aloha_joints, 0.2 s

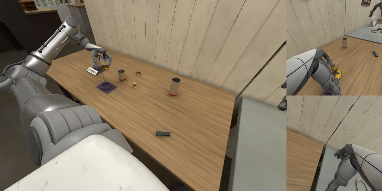R joints 105 51 -67 104 -101 94 -100, 558 -39 332, 0 0 -100, 100 -8 0, 104, tips 9 -10 133, 25 112 135, 7 113 135, -11 113 131. L joints -35 77 57 88 122 -93 -17, 319 677 204, -13 -46 -88, -97 25 1, 26, tips 15 -22 123, 17 -80 124, 7 -49 67, -11 -47 61. Torso joints 642. Base. Camera 107 65 544, 47 53 -70, 75 -66 0
[-0.602, 1.340, 1.000, 1.534, 2.124, -1.630, -0.304, 0.25, 0.015, -0.022, 0.123, 0.017, -0.080, 0.124, 0.007, -0.049, 0.067, -0.011, -0.047, 0.061, 1.838, 0.882, -1.163, 1.823, -1.770, 1.643, -1.745, 1.00, 0.009, -0.010, 0.133, 0.025, 0.112, 0.135, 0.007, 0.113, 0.135, -0.011, 0.113, 0.131, 0.642, 0.000, 0.000, 0.000]

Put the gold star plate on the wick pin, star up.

[-0.588, 1.396, 1.004, 1.371, 2.103, -1.657, -0.330, 0.11, 0.017, -0.038, 0.119, 0.019, -0.064, 0.119, 0.007, -0.049, 0.068, -0.011, -0.047, 0.061, 1.836, 0.882, -1.164, 1.825, -1.772, 1.642, -1.743, 1.00, 0.009, -0.010, 0.133, 0.025, 0.112, 0.135, 0.007, 0.113, 0.135, -0.011, 0.113, 0.131, 0.644, 0.000, 0.000, 0.000]
